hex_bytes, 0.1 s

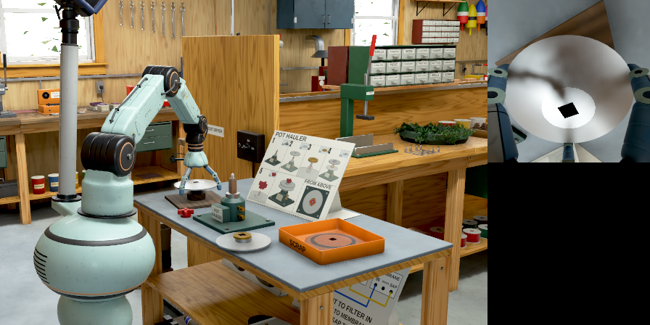R -190 562 2250, -1 100 -1, 53 1 85, 142, tips 0 -90 140, 78 44 140, -78 44 140. Base. Camera 615, 0 20 98, 100 1 0

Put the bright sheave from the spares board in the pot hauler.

800800800800800800000800800800800800800800800800800800800
